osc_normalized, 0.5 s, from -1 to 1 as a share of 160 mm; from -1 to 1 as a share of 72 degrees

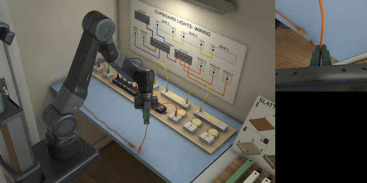R 425 -177 127, -25 -31 -92, 78 -62 -1, 3. Camera -469 -955 1233, 57 54 -61, 69 -72 1

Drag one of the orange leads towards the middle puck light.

[0.192, -0.380, -0.253, 0.072, -0.036, 0.239, 1.00]
